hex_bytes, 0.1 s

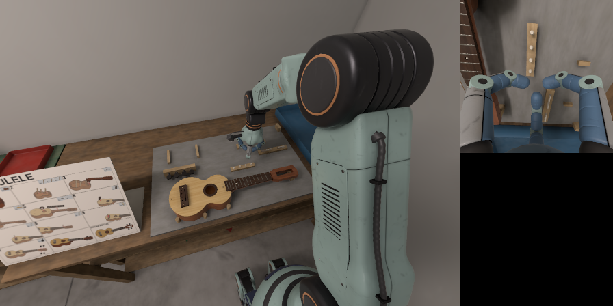R 83 561 473, -3 100 0, 18 1 98, 22, tips 0 -20 132, 16 9 132, -15 9 132. Base. Camera 667, 0 77 64, 100 0 0

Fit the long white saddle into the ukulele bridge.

77F8828038047F4751D58800800800800800800800800800800800800
